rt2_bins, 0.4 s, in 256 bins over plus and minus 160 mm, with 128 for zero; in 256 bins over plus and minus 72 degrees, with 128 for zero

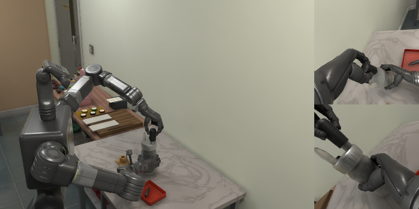R 449 237 100, 23 96 -18, 97 -23 0, 73, tips 15 3 124, 21 91 125, 4 92 125, -12 93 122, -28 92 108. L 466 217 259, -1 1 -100, -97 24 1, 28, tips 16 -24 124, 24 -67 126, 7 -67 125, -10 -40 59, -21 -40 53. Base. Camera 203 -1186 1021, 18 90 -39, 98 -19 2

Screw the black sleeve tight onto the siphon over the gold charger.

0 128 128 128 128 128 128 100 128 128 128 128 128 128 128 128 128 128 128 128 128 128 128 128 128 128 128 128 67 221 128 128 128 128 128 128 128 128 128 128 127 127 128 127 127 128 128 128
